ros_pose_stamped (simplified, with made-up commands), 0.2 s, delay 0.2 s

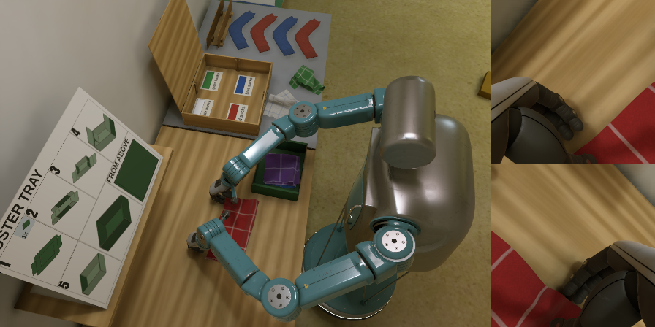R 577 63 28, -32 0 -95, 95 0 -32, 30, tips 15 24 124, 21 69 125, 4 69 125. L 591 254 28, -32 0 -95, -95 1 32, 30, tips 15 -25 124, 21 -70 125, 4 -69 125. Base. Camera 360 612 1256, 13 -50 -85, -97 -25 0
right_pose: {position: {x: 0.5771, y: 0.0626, z: 0.0278}, orientation: {x: -0.699, y: -0.696, z: 0.116, w: 0.114}}
right_gripper: {position: 0.0298}
right_thumb: {thumb_x: 0.0153, thumb_y: 0.0243, thumb_z: 0.1243}
right_index: {index_x: 0.0209, index_y: 0.0688, index_z: 0.1250}
right_middle: {middle_x: 0.0038, middle_y: 0.0693, middle_z: 0.1252}
left_pose: {position: {x: 0.5913, y: 0.2537, z: 0.0283}, orientation: {x: 0.694, y: -0.702, z: -0.114, w: 0.114}}
left_gripper: {position: 0.0297}
left_thumb: {thumb_x: 0.0154, thumb_y: -0.0248, thumb_z: 0.1241}
left_index: {index_x: 0.0215, index_y: -0.0695, index_z: 0.1249}
left_middle: {middle_x: 0.0039, middle_y: -0.0694, middle_z: 0.1250}
base: {forward: 0.0000, left: 0.0000, turn_left: 0.000}

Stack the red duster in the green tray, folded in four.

right_pose: {position: {x: 0.5785, y: 0.0628, z: 0.0284}, orientation: {x: -0.700, y: -0.697, z: 0.111, w: 0.111}}
right_gripper: {position: 0.0300}
right_thumb: {thumb_x: 0.0152, thumb_y: 0.0238, thumb_z: 0.1243}
right_index: {index_x: 0.0210, index_y: 0.0689, index_z: 0.1250}
right_middle: {middle_x: 0.0039, middle_y: 0.0700, middle_z: 0.1252}
left_pose: {position: {x: 0.5929, y: 0.2535, z: 0.0282}, orientation: {x: 0.694, y: -0.701, z: -0.113, w: 0.114}}
left_gripper: {position: 0.0296}
left_thumb: {thumb_x: 0.0154, thumb_y: -0.0242, thumb_z: 0.1242}
left_index: {index_x: 0.0212, index_y: -0.0695, index_z: 0.1250}
left_middle: {middle_x: 0.0039, middle_y: -0.0703, middle_z: 0.1250}
